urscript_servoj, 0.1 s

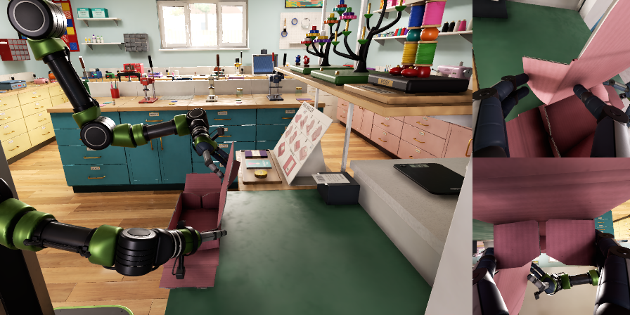R joints 9 1 80 71 -53 163, 530 -82 39, 2 88 -48, -100 1 -4, 126, tips 0 -90 136, 12 66 147, -12 67 148. L joints 8 11 89 70 -91 50, 631 114 139, 58 -48 -66, -44 -87 24, 70, tips 0 44 146, 12 -43 146, -12 -43 147. Torso joints 665. Base. Camera 642 -750 514, 2 94 -35, 100 -3 -1
servoj([0.1506, 0.0170, 1.4019, 1.2472, -0.9284, 2.8479]) # right
rq_move(0) # right
set_thumb([0.000, -0.090, 0.136]) # right
set_index([0.012, 0.066, 0.147]) # right
set_middle([-0.012, 0.067, 0.148]) # right
servoj([0.1348, 0.1965, 1.5480, 1.2152, -1.5898, 0.8801]) # left
rq_move(114) # left
set_thumb([0.000, 0.044, 0.146]) # left
set_index([0.012, -0.043, 0.146]) # left
set_middle([-0.012, -0.043, 0.147]) # left
set_torso([0.665])
set_base([0.000, 0.000, 0.0000])

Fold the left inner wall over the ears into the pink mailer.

servoj([0.1510, 0.0203, 1.3976, 1.2500, -0.9396, 2.8352]) # right
rq_move(3) # right
set_thumb([0.000, -0.075, 0.144]) # right
set_index([0.012, 0.043, 0.150]) # right
set_middle([-0.012, 0.061, 0.150]) # right
servoj([0.1313, 0.2036, 1.5361, 1.2092, -1.5880, 0.8793]) # left
rq_move(110) # left
set_thumb([0.000, 0.045, 0.146]) # left
set_index([0.012, -0.045, 0.147]) # left
set_base([0.000, 0.000, -0.0003])
